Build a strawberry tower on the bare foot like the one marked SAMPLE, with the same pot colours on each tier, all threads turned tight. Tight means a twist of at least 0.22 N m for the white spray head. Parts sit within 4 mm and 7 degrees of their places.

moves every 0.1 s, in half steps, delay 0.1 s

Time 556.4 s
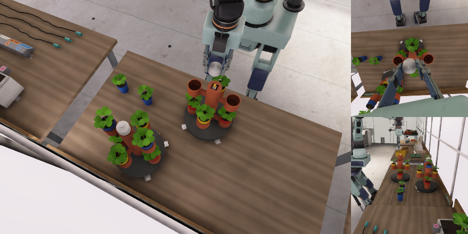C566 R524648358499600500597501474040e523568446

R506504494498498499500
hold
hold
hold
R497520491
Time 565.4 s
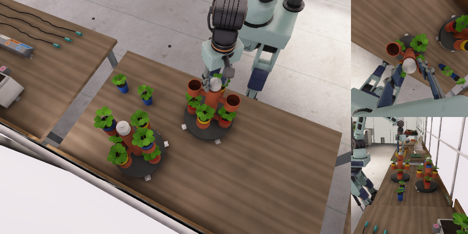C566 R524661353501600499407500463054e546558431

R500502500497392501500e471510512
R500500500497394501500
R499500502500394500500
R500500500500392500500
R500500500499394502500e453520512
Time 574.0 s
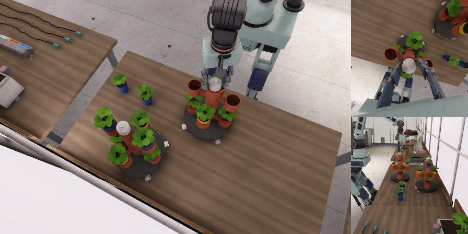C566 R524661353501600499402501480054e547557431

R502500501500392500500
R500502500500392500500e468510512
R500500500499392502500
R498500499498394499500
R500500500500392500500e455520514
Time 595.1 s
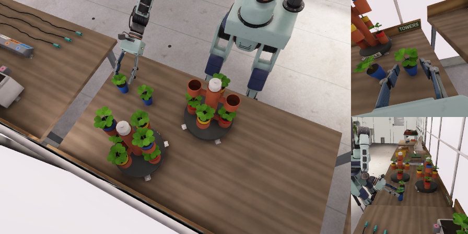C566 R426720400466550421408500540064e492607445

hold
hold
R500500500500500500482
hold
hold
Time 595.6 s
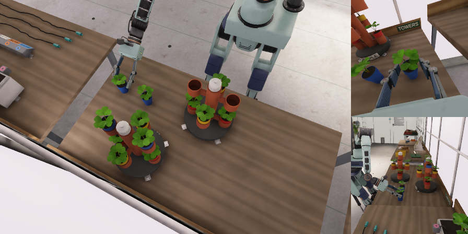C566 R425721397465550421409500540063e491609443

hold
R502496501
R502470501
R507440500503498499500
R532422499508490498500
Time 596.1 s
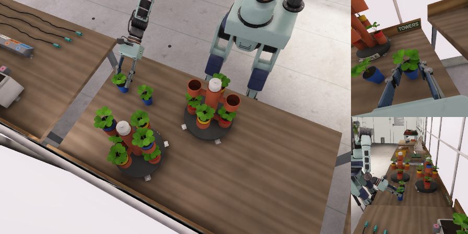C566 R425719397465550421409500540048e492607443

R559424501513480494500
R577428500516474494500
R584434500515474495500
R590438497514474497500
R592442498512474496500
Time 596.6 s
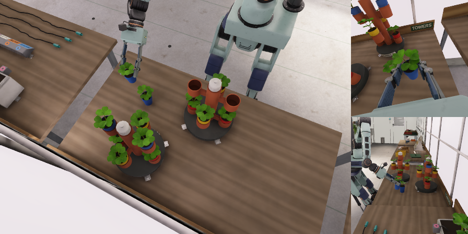C566 R441699397480560423403499525048e505586439

R590442494509474497500
R591440488507472497500
R588442483504474498500
R586440475501474498500
R585438465498472499500
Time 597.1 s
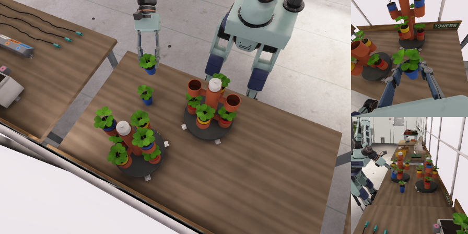C566 R462685395496567426400500504048e522569437

R581440460496474499500
R577440452492474497500
R574440446491474496500
R570440441488474497500
R570442438486474496500
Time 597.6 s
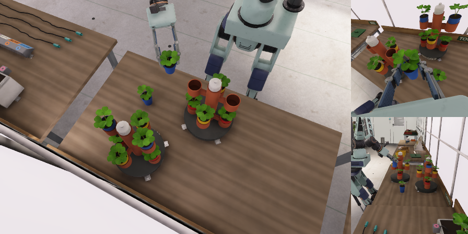C566 R486667382516564424402500479048e537560436

R568448437483474493500
R565458437484476492500
R554480447487482494500
R538504465491488496500
R518512483
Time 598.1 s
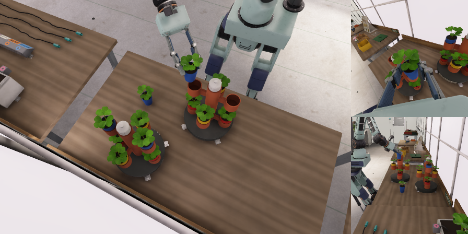C566 R504655366535553423409500458048e542559434

hold
hold
hold
hold
R503518499
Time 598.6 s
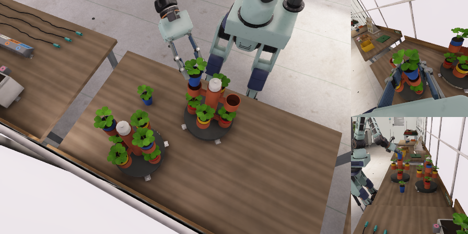C566 R506657363538550422410500456048e540560433

R504536498
R501546498498498499500
R500544500
R500542500500500500500
R500538500e473514497
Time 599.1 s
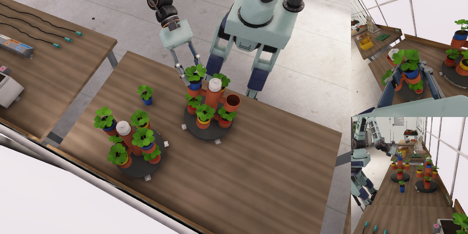C566 R506665363539549422411500455048e534563430

R500524500
hold
hold
R500502500502500501516
hold
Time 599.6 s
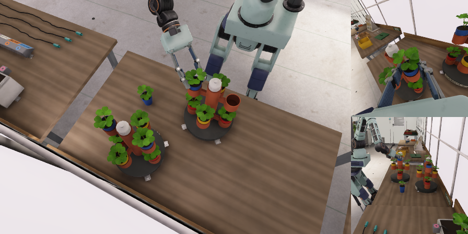C566 R506670363539549422410500456048e530565430

R500500500
hold
hold
hold
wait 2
R488486521
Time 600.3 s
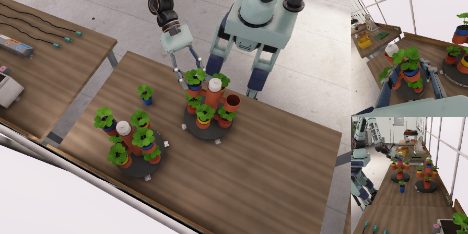C566 R506671363538550423410500455064e531565430

R475472546500500500511
R461472563498502499500
R449484567
R435508563500504500500
R429534554500506500500
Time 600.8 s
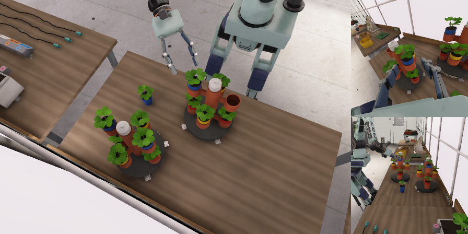C566 R496666377537550422410500457075e530564434

R426550543500506500500
R424558539500508500500
R428562534500508500500
R430564530500508500500
R429566528502508501500
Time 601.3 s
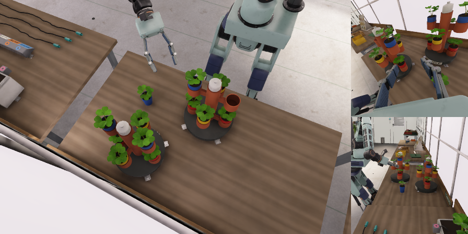C566 R477680389533550420407500462075e513577437

R429566528502508501500
R430566526500508500500
R429570528499508502500
R430572523501508503500
R436568518502508501500
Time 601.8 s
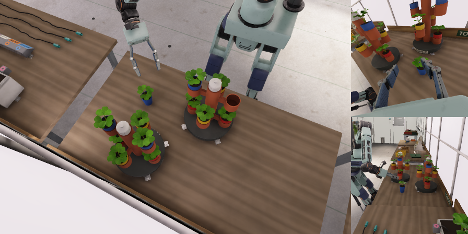C566 R460697396529549418406500467075e497597440

R452558504502508501500
R467548495
R486526493e493520507
Re498502506
hold
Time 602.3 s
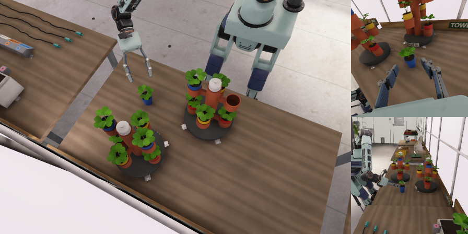C566 R448711397525550417404500471075e490612443

R500500500500502500500
hold
R500500500
hold
hold
R507512478
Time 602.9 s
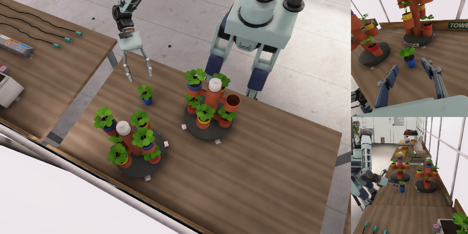C566 R448711398524550417404500472075e490612443

R514524457
R521536439
R521540435502500501489
R521536439
R514526454
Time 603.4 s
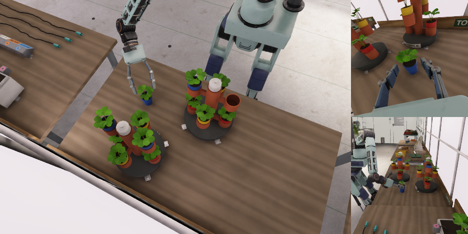C566 R453719384525550417404500472070e490614437

R508514477
R502504494
hold
R500500500500500500482
hold
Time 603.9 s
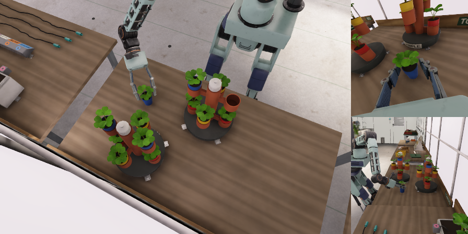C566 R454722380524550417404500472064e490616434

hold
hold
hold
Re503504478
Re507510452
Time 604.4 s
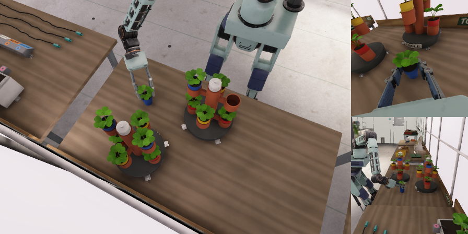C566 R454722380524550417404500472048e490616434

Re512514438
Re511520440
Re511524443
Re513530444
R500502500e515534445
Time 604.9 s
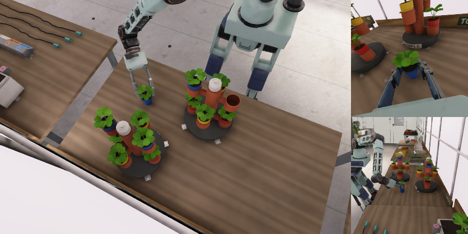C566 R454722380524551417404500472048e492620419

R500500500500502500500e516534446
R500484500e517518456
R501454498
R505424492503508499500
R516406479509522501500
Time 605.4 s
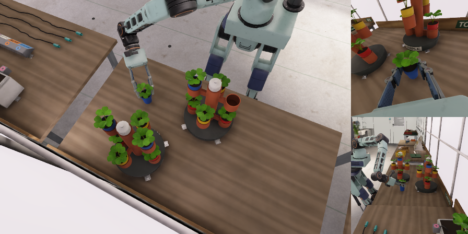C566 R454715379523551417404500473048e497624407

R526402467512530503500
R530400462513532502500e598378457
R530402462512532500500e609386466
R532404459510532499500e619392480
R535404458511532498500
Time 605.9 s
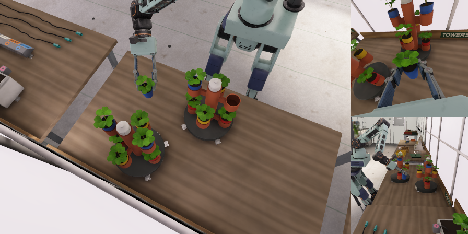C566 R461688370498560420400500502048e519592397

R535408458511532498500e633410501
R539408456508532498500e639416515
R548414453506530499500e638422541
R556422455504530498500e629428563
R557442461503526499500
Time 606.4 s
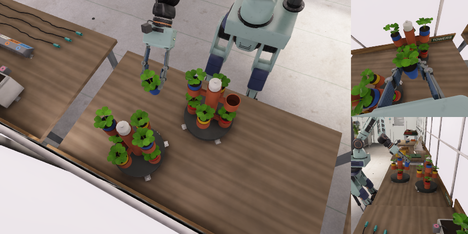C566 R472664358475566429405500533048e556567400

R557452461501524498500
R556464465501522498500
R552472472500518500500e542472582
R551478474499516502500e523478578
R550482475499516502500e514484569
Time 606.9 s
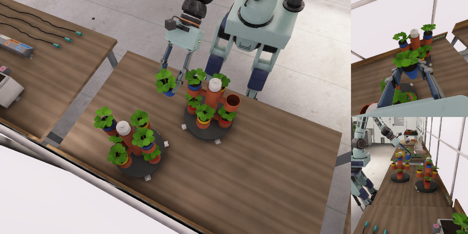C566 R486653349461567437415500552048e577555422

R550488475498516499500e524492540
R551494476498516499500
R551494476499516502500
R559492476498516503500
R577494470497524505500e562508505
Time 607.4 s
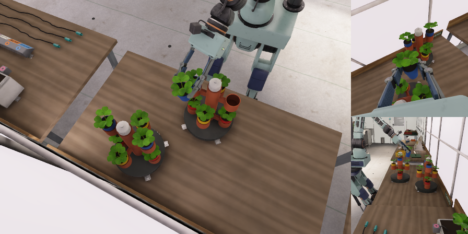C566 R500650343451566443425500566048e586553431

R592496465496530507500
R601498466494532506500
R605498471493532507500
R609500480493532510500
R601502499495532511500
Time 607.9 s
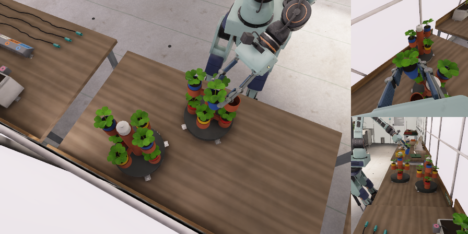C566 R526649334432559456446500584048e605557430

R586506537495532511500e567530508
R556514563495530511500e558528517
R529532555496522509500
R511542531498516506500
R500526512
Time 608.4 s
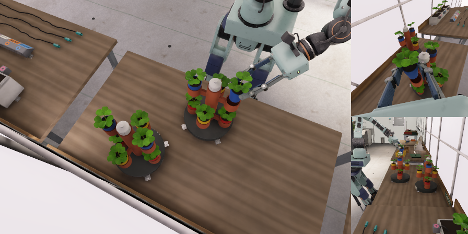C566 R543654344417550473469500595048e624567430

R498508503
hold
R500500500
hold
hold
R498518499
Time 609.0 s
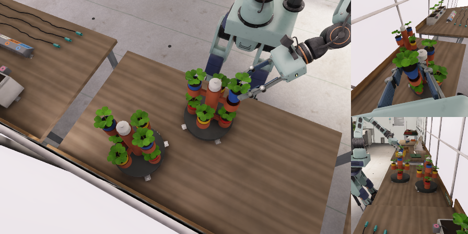C566 R543657345417550475472500596048e627570428

R498536499499500497500
R498544499
R500544500
R500544500
R500538500
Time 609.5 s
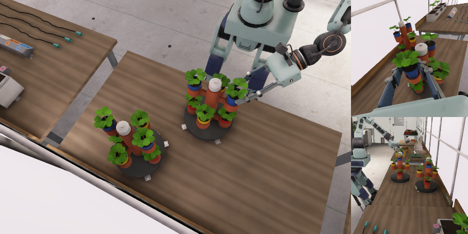C566 R543665345417551475472501596048e632575423

R502522501
hold
hold
R500504500
R500504500500500500516
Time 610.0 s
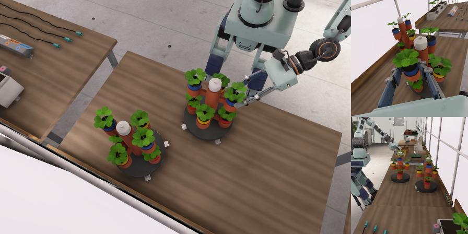C566 R543670345417550475472501596048e635579421

hold
R500500500
hold
hold
hold
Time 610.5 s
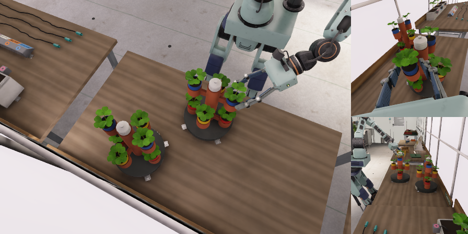C566 R543670345417550475472501596064e635579421

R524484507
R552468515500500500540
R573456524500500500540
R577452524500500500540
R571456523500500500536e470466552
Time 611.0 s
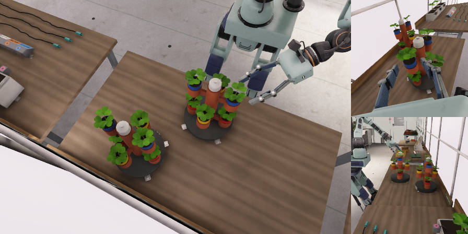C566 R555663348418551475471501596080e633574430

R554466519e467472531
R529482510e479486510
R511494502
hold
hold
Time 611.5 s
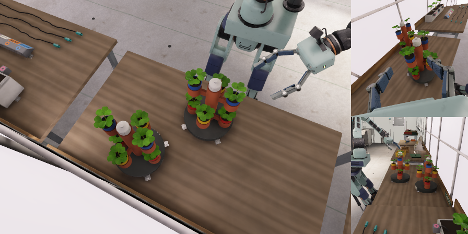C566 R565657351418551475471501596110e626567438

hold
hold
hold
hold
hold
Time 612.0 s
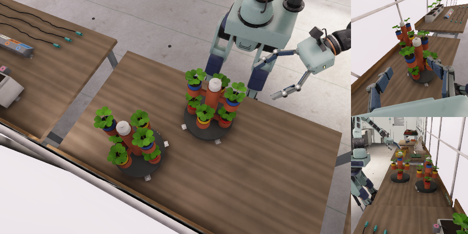C566 R565657351417551475471501596110e627567438

hold
hold
hold
hold
hold
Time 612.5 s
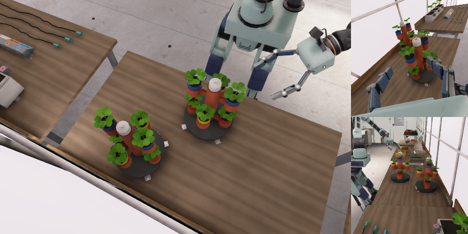C566 R565657351417551475471501596110e627567438

done
